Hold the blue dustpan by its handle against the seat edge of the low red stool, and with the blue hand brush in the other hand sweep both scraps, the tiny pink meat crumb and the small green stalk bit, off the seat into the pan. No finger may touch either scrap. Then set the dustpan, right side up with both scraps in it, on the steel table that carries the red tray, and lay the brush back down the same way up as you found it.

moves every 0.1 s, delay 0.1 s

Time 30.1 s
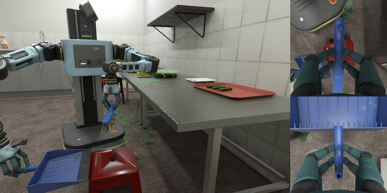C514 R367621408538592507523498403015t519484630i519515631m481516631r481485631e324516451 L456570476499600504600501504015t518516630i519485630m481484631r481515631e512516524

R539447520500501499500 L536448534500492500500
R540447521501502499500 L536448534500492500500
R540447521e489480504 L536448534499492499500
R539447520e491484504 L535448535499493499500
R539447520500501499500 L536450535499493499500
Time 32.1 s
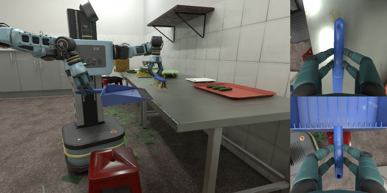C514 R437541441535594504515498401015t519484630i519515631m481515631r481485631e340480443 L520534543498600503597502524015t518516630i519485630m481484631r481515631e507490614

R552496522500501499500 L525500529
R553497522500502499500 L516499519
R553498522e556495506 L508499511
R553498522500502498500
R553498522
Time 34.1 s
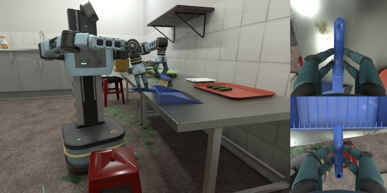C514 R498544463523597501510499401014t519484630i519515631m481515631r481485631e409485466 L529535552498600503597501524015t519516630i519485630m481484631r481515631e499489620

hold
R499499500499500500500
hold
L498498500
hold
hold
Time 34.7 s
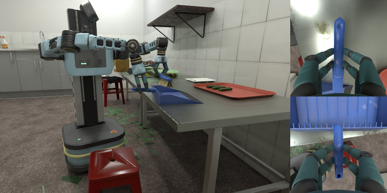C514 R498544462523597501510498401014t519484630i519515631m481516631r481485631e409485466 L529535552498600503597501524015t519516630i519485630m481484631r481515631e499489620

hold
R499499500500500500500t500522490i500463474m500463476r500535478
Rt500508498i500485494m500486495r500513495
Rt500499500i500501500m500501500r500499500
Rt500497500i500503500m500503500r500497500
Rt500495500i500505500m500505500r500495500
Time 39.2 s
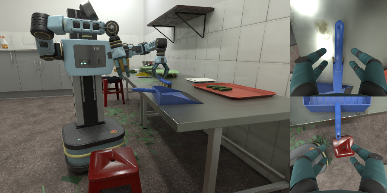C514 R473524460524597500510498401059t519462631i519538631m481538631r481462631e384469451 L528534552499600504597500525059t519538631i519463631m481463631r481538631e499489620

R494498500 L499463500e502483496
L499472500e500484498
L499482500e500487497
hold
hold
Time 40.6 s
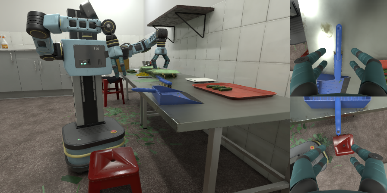C514 R470524460523597501510498401059t519462631i519538631m481538631r481462631e382469451 L528521552499600504597500525060t519538631i519462631m481462631r481538631e500483619

done
